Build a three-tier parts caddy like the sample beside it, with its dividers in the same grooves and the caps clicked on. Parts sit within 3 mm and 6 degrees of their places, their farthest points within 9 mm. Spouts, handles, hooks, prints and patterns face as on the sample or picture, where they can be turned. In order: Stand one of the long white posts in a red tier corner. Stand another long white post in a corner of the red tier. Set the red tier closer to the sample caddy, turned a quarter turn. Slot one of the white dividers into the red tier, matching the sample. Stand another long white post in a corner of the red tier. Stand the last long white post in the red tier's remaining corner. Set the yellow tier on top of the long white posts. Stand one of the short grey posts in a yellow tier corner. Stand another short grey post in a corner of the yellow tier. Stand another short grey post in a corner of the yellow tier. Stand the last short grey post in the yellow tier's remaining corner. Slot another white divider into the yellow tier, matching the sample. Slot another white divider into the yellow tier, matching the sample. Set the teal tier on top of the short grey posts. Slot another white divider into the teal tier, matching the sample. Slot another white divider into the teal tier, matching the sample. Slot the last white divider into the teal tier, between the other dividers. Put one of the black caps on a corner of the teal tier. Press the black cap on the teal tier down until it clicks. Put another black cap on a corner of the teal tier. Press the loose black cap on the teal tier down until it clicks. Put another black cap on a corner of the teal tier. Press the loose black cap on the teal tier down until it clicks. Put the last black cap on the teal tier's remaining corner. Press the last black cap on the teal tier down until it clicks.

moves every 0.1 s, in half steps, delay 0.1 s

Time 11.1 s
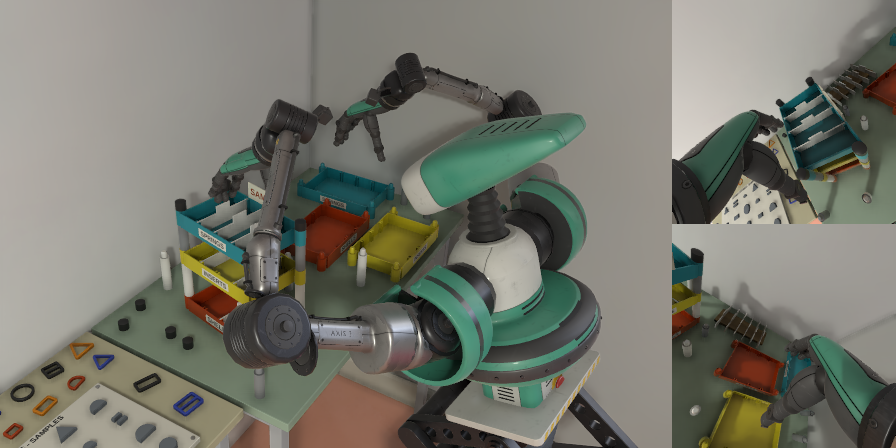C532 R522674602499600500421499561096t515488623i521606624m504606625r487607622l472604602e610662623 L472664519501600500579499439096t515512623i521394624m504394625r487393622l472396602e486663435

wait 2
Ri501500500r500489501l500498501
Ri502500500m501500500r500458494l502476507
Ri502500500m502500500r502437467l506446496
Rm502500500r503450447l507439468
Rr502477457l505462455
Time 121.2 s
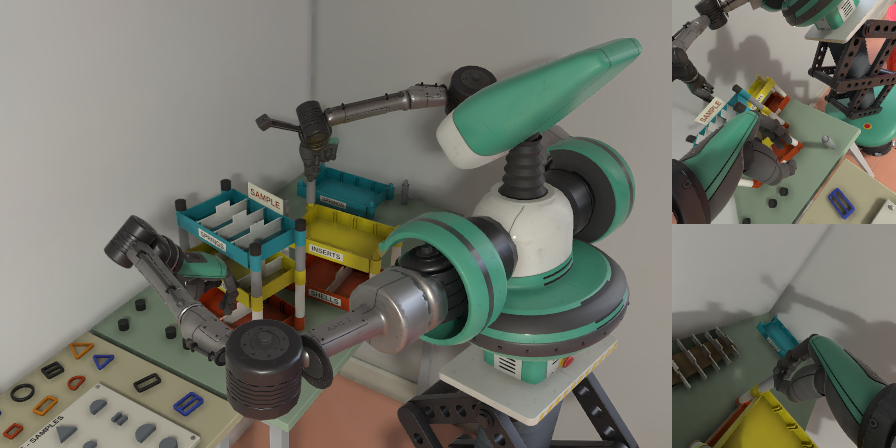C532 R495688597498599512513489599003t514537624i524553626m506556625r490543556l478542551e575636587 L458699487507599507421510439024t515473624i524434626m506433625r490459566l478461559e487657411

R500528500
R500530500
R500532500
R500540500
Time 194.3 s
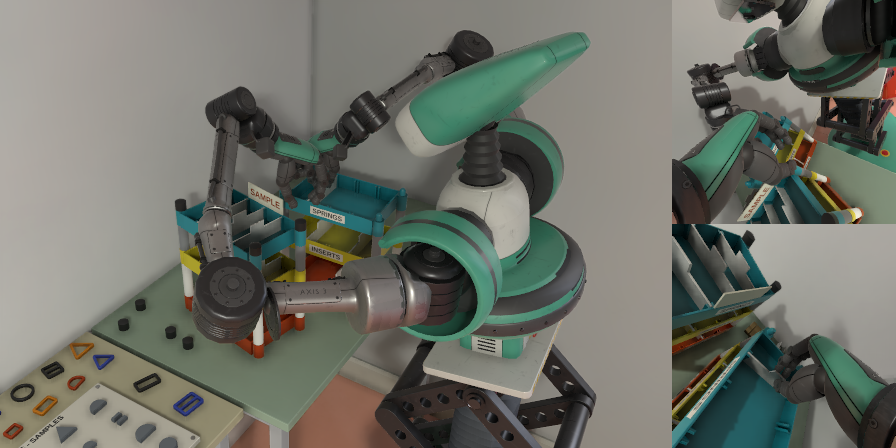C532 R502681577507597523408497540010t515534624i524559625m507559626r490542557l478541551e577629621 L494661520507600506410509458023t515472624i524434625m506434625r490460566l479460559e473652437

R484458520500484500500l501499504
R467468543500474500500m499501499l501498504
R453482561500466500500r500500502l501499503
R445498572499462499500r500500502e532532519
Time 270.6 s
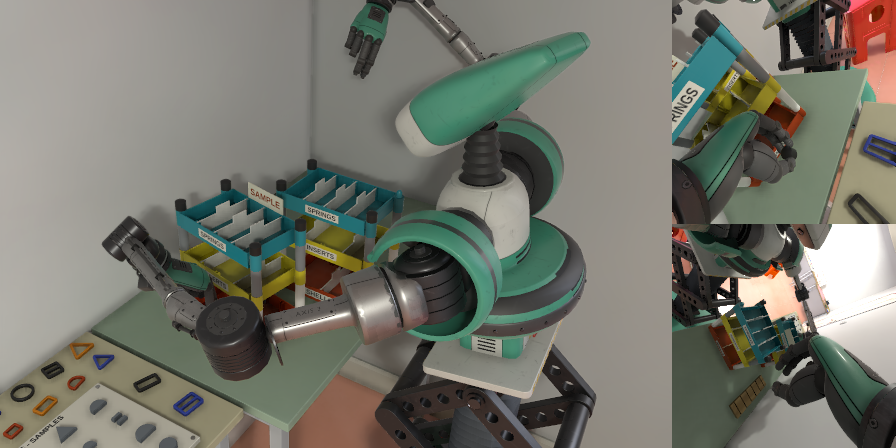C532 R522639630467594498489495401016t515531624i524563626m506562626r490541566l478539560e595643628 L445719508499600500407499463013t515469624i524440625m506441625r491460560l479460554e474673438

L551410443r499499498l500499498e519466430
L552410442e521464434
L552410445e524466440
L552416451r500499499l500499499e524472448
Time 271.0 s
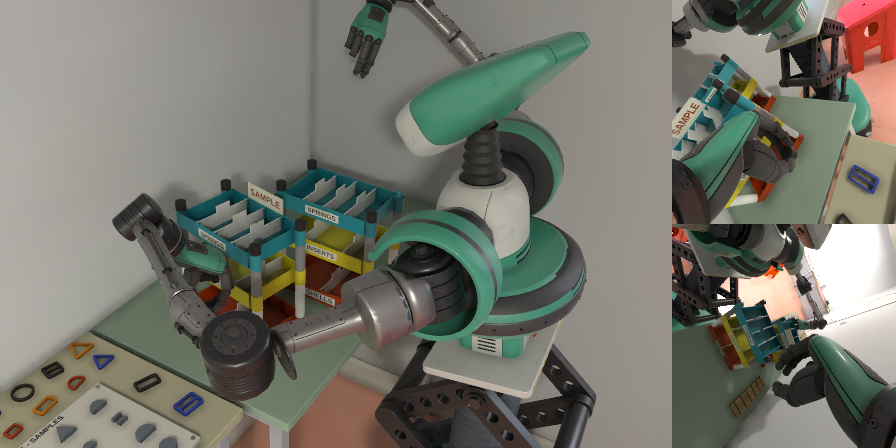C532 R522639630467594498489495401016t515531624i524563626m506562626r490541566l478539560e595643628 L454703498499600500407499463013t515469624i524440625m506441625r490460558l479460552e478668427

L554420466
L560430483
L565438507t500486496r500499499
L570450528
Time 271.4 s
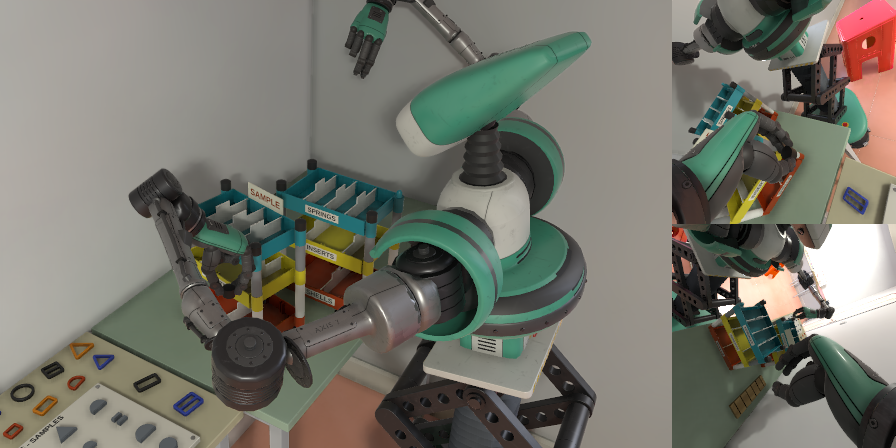C532 R522639630467594498489495401016t515531624i524563626m506562626r490541566l478539560e595643628 L467686491499600500407499463013t515469624i524440625m506441625r490459557l478459551e482662418

L572462549
L572472566
L574478579t500488497i499506498m500506498r500499499e472494550
L577482584t500486496i499507498m500507497e469490564
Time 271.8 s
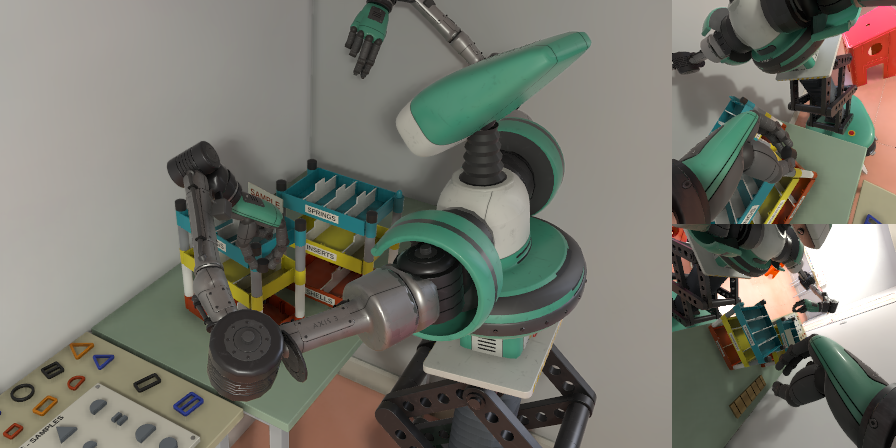C532 R522639630467594498489495401016t515531624i524563626m506562626r490541566l478539560e595643628 L482678502499600500407499463013t515469624i524440625m506441625r490458556l478459551e478661425

L577484587e469490570
L577484587t501485496m500508497e472490579
L577482587e475488584
L577482587e480486588
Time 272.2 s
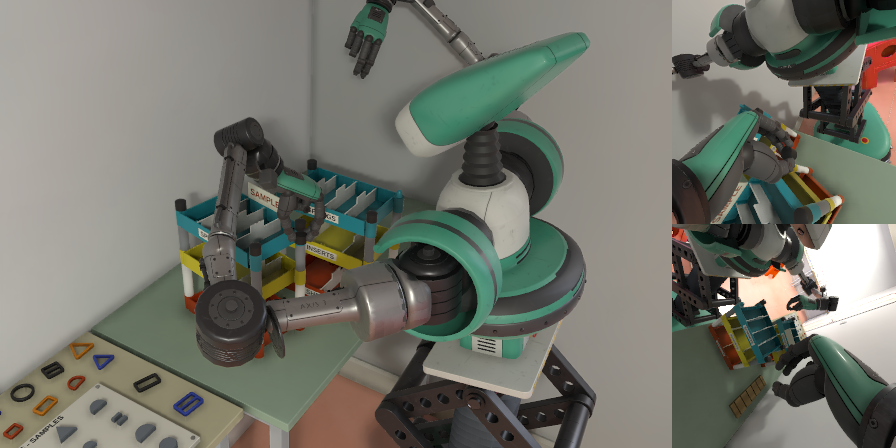C532 R522639630467594498489495401016t515531624i524563626m506562626r490541566l478539560e595643628 L497675519499600499407499463013t514469624i524440625m506441626r490457556l478459551e472659441

L577484587e485482594
L576482589e491480596
L576482589e498478598
L577484587e507476600
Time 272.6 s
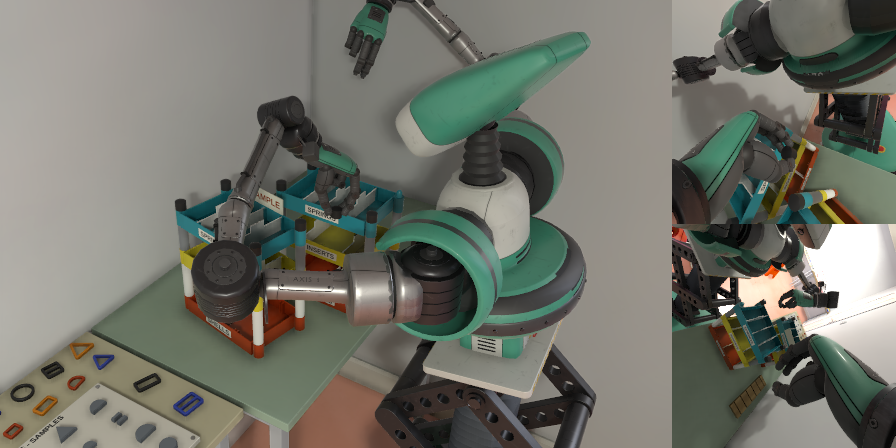C532 R521639630467594499489495401016t515531624i524563626m506562626r490541566l478539560e595643628 L513671537499600499407499463013t514469624i524440625m506441626r490457556l478459551e470655461

L577482587e515470600
L577482587e522468598
L576488589e528474595
L574496587e535478594
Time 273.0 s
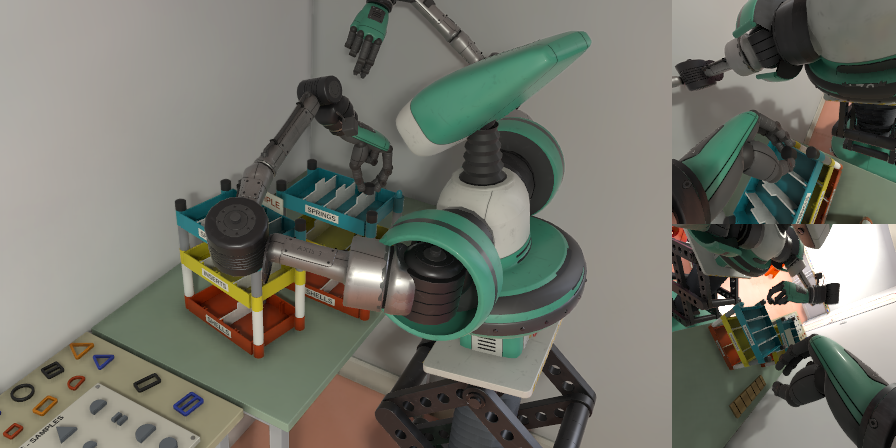C532 R522639630467594499489495401016t515531624i524563626m506562626r490541566l478539560e595643628 L527668552499600499407499463013t514469624i524440625m506441626r490457556l478459551e473650476

L564512578e535492580
L553528561e527502556
L531538537e515510531
L512538517
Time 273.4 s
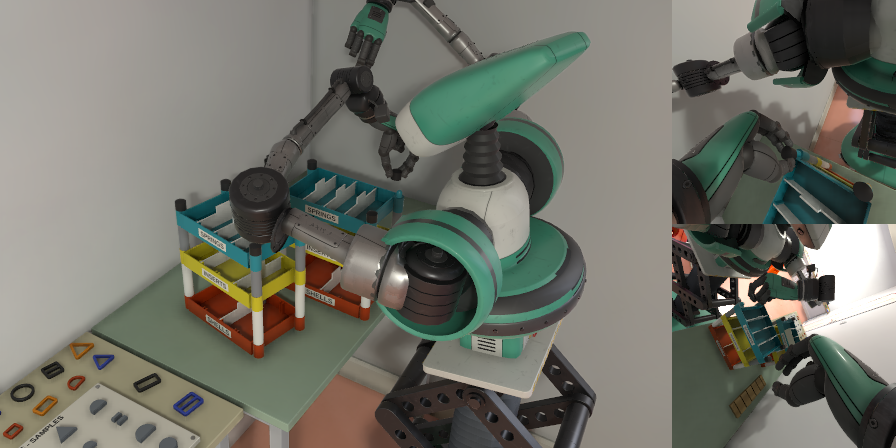C532 R522639630467594498489495401016t515531624i524563626m506562626r490541566l478539560e595643628 L540670568499600499407499463013t514469624i524440625m506441626r490457556l478459551e479647493

L502526504t502486495i498508497
hold
hold
Lt501490497i499505498m500506497
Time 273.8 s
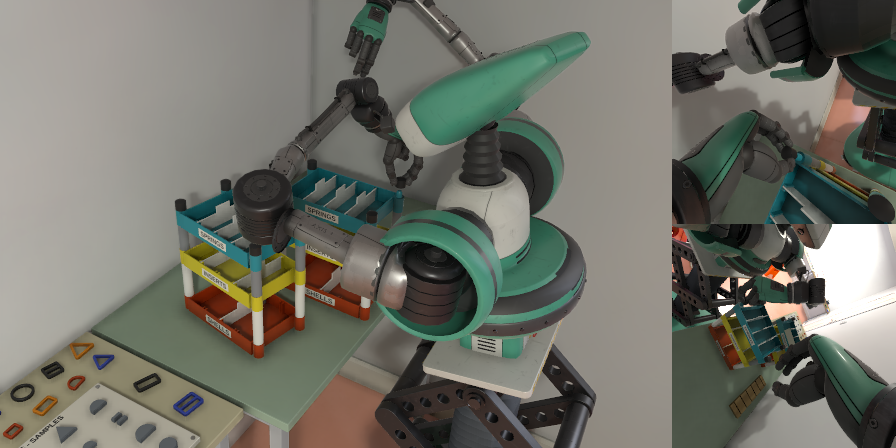C532 R521639630467594498489495401016t515531624i524563626m506562626r490541566l478539560e595643628 L542676570500600500407500462013t515469624i523441625m506441626r490457556l478459551e480650494

L499500499
L498504496m500505498
L497510492
L498518493
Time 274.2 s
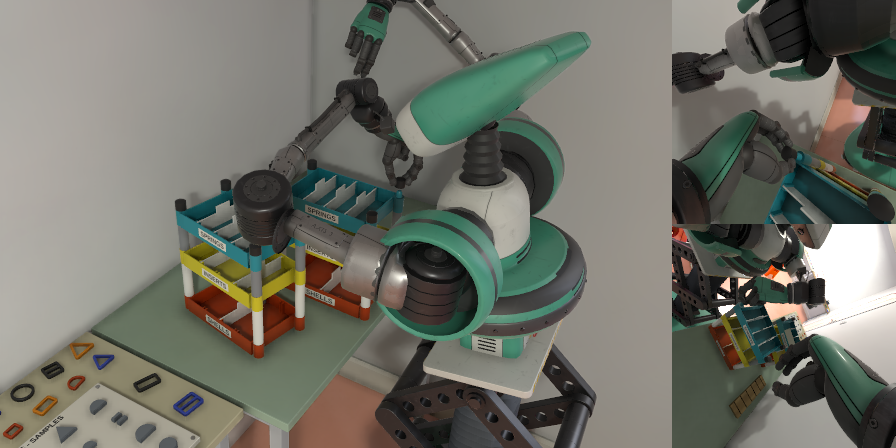C532 R522639630467594498489495401016t515531624i524563626m506562626r490541566l478539560e595643628 L542676570500600500407500462014t515469624i523440625m506441625r490457556l478459551e480650494

L500522497
L500524500
L500522500
Lt501488497m499506497
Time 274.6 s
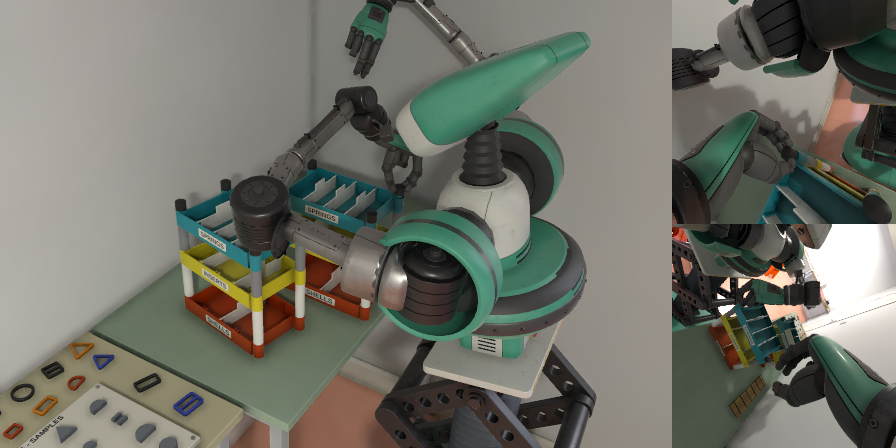C532 R522639630467594498489495401016t515531624i524563626m506562626r490541566l478539560e595643628 L541680569500600500407500462014t515469624i523440625m506441626r490457556l478459551e479652493

L499504499
Lt501486496i499506498m500507497
Lt501485496i499507498
Lt501489497i499505498m500505498
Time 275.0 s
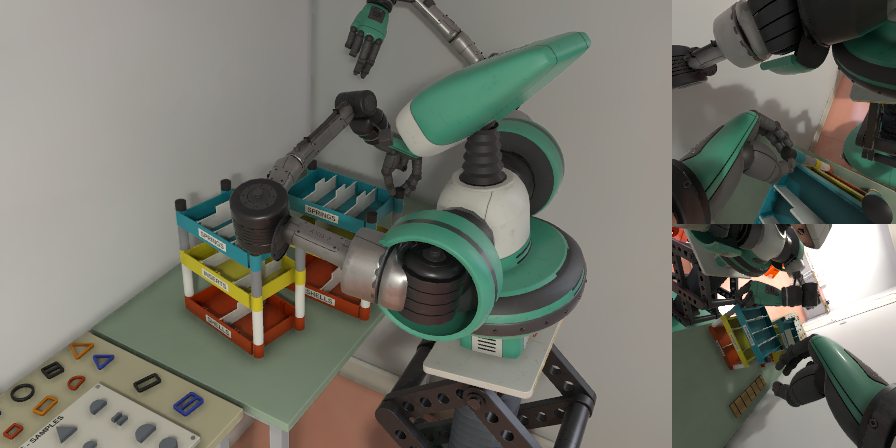C532 R522639630467594498489495401016t515531624i524563626m506562626r490541566l478539560e595643628 L541681569500600500407500462013t515469624i523441625m506441625r490457556l478459551e479653493

L500500497t500496499i500502499m499502499
L500498497t500501500i500499500m499500500
L500496500t500501500i500499500m500499500
Lt500502500i500498500m500498500
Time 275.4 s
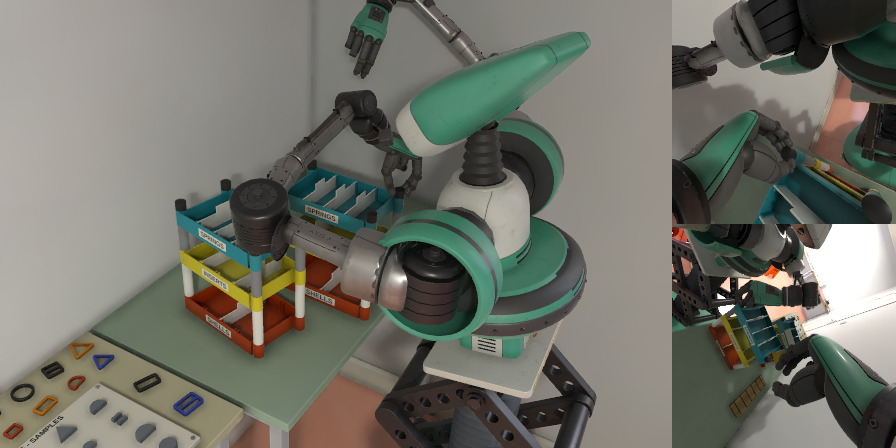C532 R522639630467594498489495401016t515531624i524563626m506562626r490541566l478539560e595643628 L541681569500600500407500462015t515470624i524440625m505440625r490457556l478459551e479653492

Lt500502500i500498500m500498500
L499494499t500505500i500494500m500493500r500501501l500501501
L499478499t500504500i500494500m500492500r500501502l501502503
L496466499t500502500m501494500r500501505l500502505
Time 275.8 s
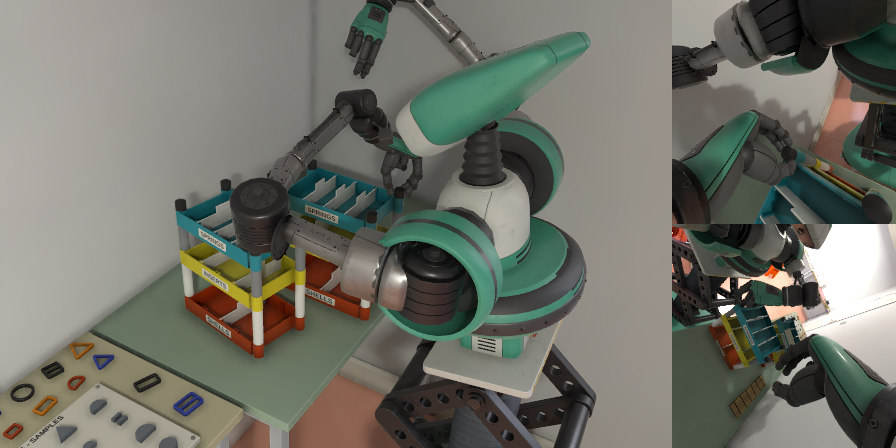C532 R522639630467594498489495401016t515531624i524563626m506562626r490541566l478539560e595643628 L541680569500600500407500462024t515474624i524435625m506435625r490458556l478459551e479652493

L499472499r500501504
Lr500501507
L500498500l501500502
hold
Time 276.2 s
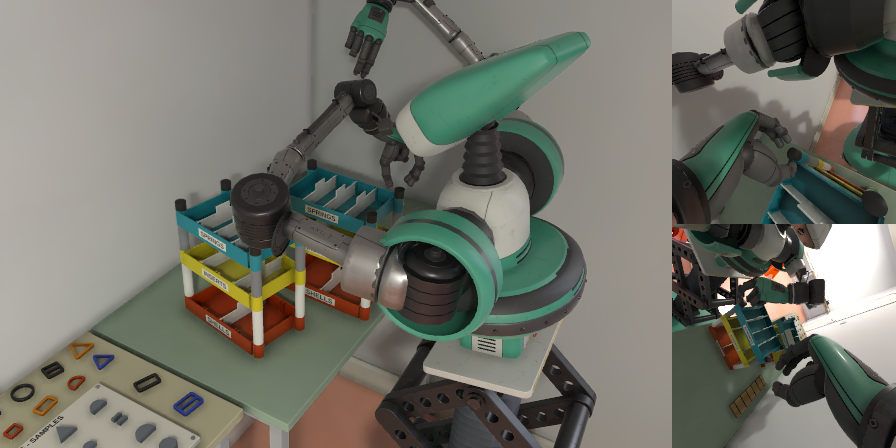C532 R522639630467594498489495401016t515531624i524563626m506562626r490541566l478539560e595643628 L541676569499600500407500462028t515475624i524432625m506431625r490460563l478461556e479651493

Lt500497500i500501500m500503500r500500502l501500503
L500502500500500497500t500495500i500503500m500505500
Lm500505500l500500502
L500502500t500496500i500503501m500505500
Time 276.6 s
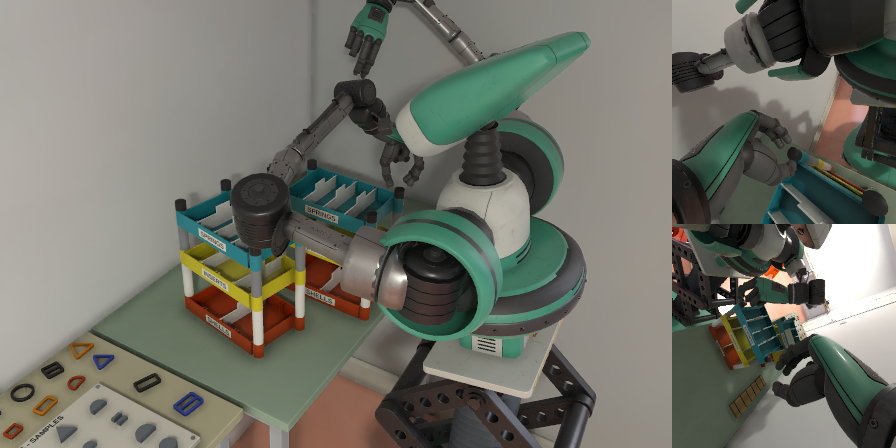C532 R522639630467594498489495401016t515531624i524563626m506562626r490541566l478539560e595643628 L541676569500600500407500463024t515473624i524433625m506434625r490460566l479461559e479651493

L500502500t500496500i500503500m500505500
Lt500496500i500504500m500505500
Lt500496500i500505500m500505500
L501502499t500496500i500504500m500504500
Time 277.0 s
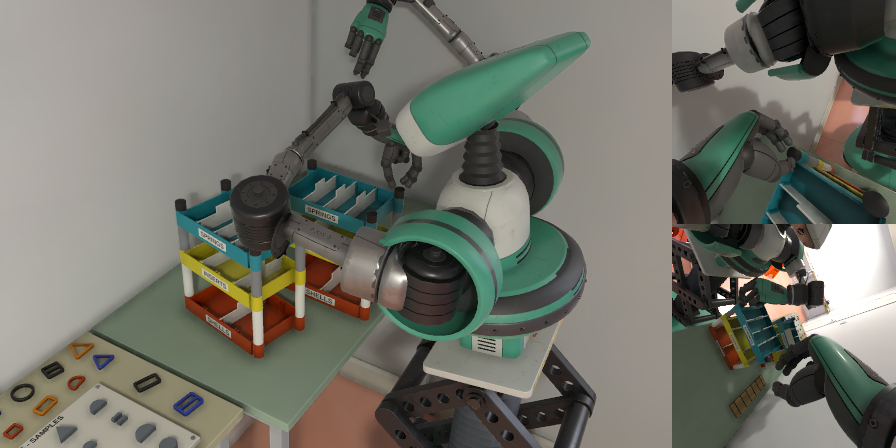C532 R522639630467594498489495401016t515531624i524563626m506562626r490541566l478539560e595643628 L541677569501600500407501462013t515467624i524438625m506441625r490460566l479461560e479652493

Lt500496500i500505500m500503500e500494500
L500502500t500497499i499502499m500502499
L500504500t501487496i498507498m499507497r500500498l500500498
L500508500499500499500t500498500i500501500m500501500r499500500l501500500
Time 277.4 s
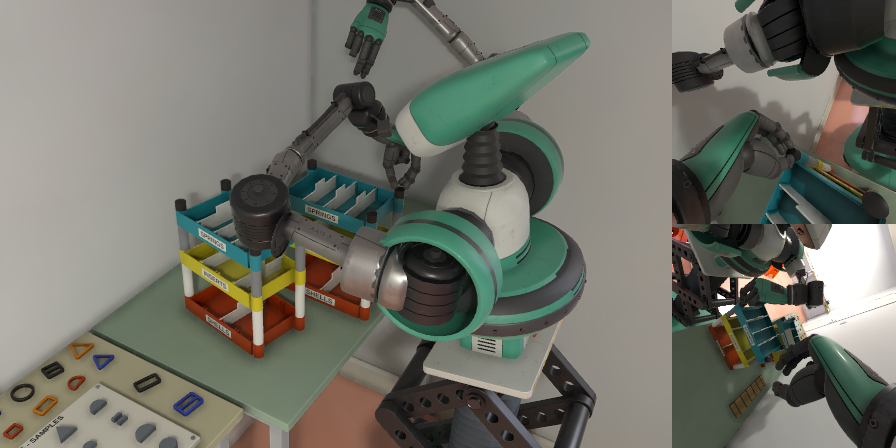C532 R522639630467594498489495401016t515531624i524563626m506562626r490541566l478539560e595643628 L541677569501600500407501462005t515463624i524443625m506444625r490460566l479461560e479651493

L500512500t501491497i500505499m500504498r500500498l500500499
L500516500497502500500t502485493i499508497m500507497r500500497l500500498
L499522499t502485493i498507497l501500497
L499526499497500503500t501494498i499504499m500501500r500500497l501499497
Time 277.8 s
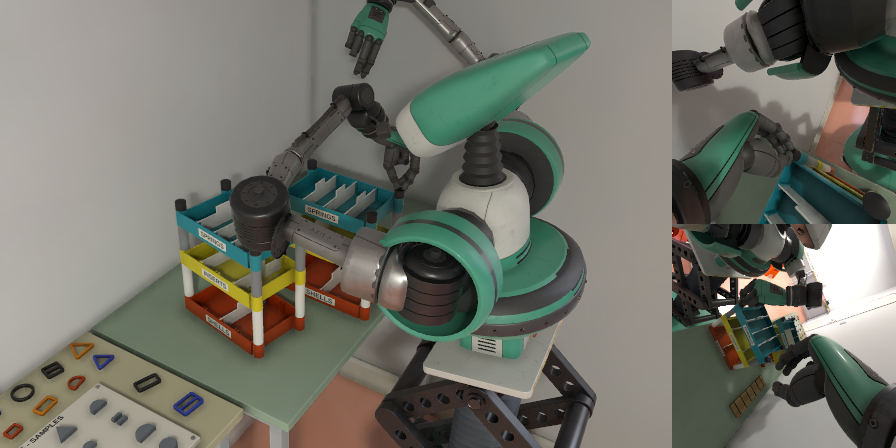C532 R522639630467594498489495401016t515531624i524563626m506562626r490541566l478539560e595643628 L541678569502600500407501463000t516458623i524445625m506449623r490460564l479461558e479652493

L499530499497500503500t500499500i500502499m500498501r500500497
Li500502500l500500498
Lr500499498l500500498
Ll500499499
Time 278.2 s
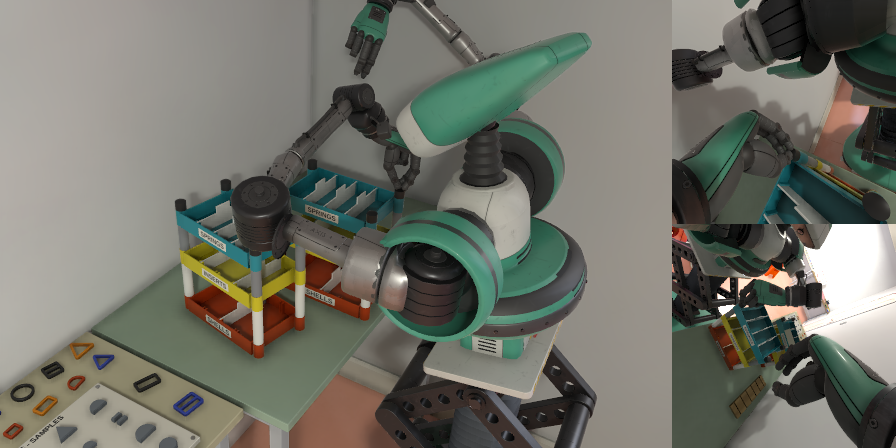C532 R522639630467594499489495401016t515531624i524563626m506562626r490541566l478539560e595643628 L541678569501600499407501463000t515457622i523445624m506449623r490460560l479460554e479652493

hold
hold
L496534499
L497536497
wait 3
L494526500
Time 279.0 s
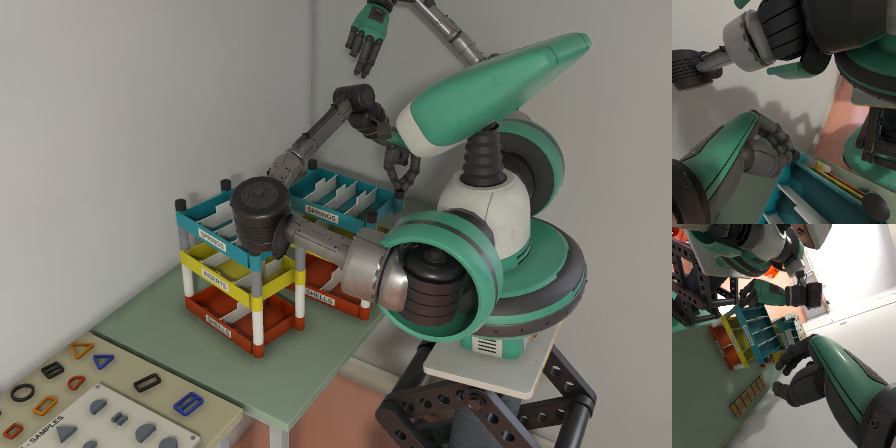C532 R522639630467594499489495401016t515531624i524563626m506562626r490541566l478539560e595643628 L541678569502600500407501463000t515458622i523445625m506449623r490459559l479459554e479652493

L493516504
L493514504499500501500
hold
L494514500
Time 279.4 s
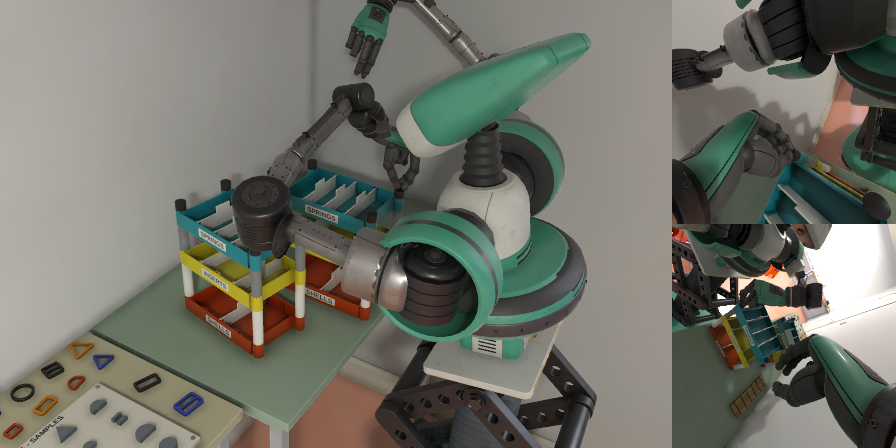C532 R522639630467594499489495401016t515531624i524563626m506562626r490541566l478539560e595643628 L541678569502600499407501463000t515458623i523445625m506449623r490459559l479459554e479652494

hold
L496510502i500501500r499499499
L496490502t500507501i500494501m500492502r499500501l500500501
L494466500501500501500t499522502i501483501m501478503r500500503e503478500
L484458496t499531502i500474501m500475502r500501504l501502504e498476490
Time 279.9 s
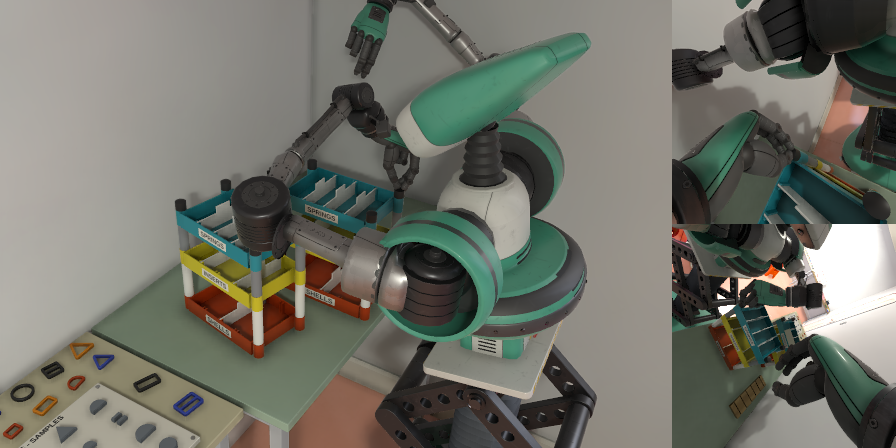C532 R522639630467594498489495401016t515531624i524563626m506562626r490541566l478539560e595643628 L541678569501600499407500463000t516458623i524444625m506447624r490458559l479459554e479652493

L469464490t500526501i500480500m500476500
L443464485i500486499r500500502
L422454481i500494499r500500502l500500502
L410448478r500500502
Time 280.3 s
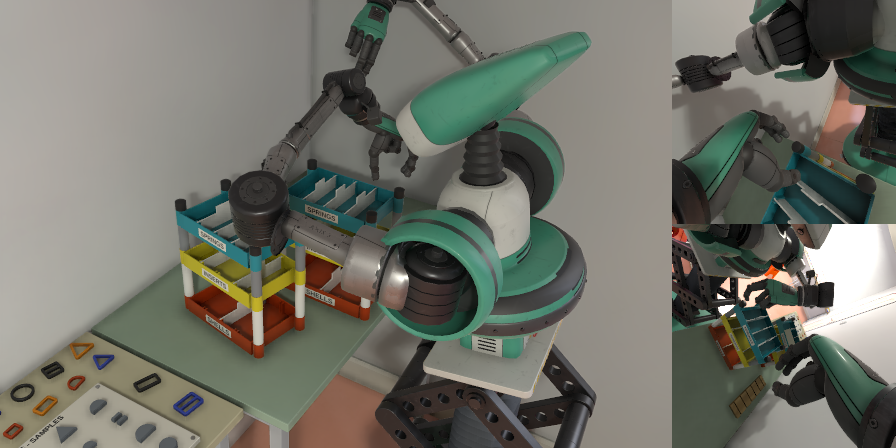C532 R522639630467594498489495401016t515531624i524563626m506562626r490541566l478539560e595643628 L534670568501600500407501463055t515489625i524419626m507418625r490459563l479461558e478649491

L413450478m500499500r500500502
L433462483l500500501
L454474490e497486486
L479486493
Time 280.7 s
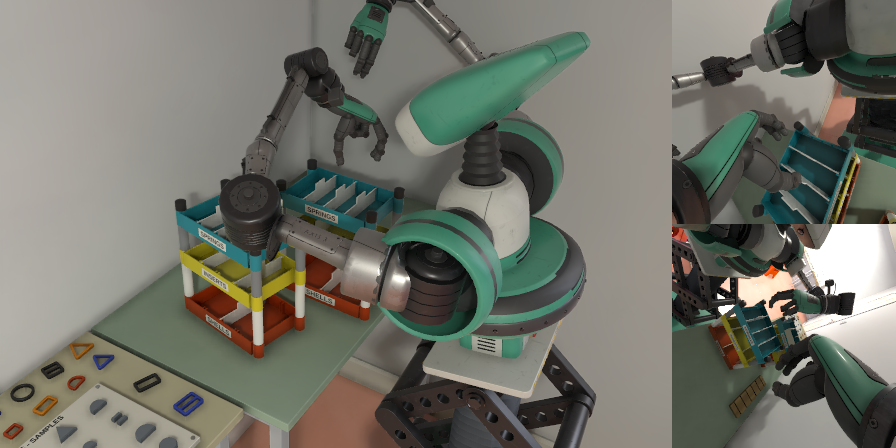C532 R521639630467594498489495401016t515531624i524563626m506562626r490541566l478539560e595643628 L516660563501600500407501463060t515491625i524416625m507416625r490459566l479461559e476646484

L491494497
hold
hold
hold
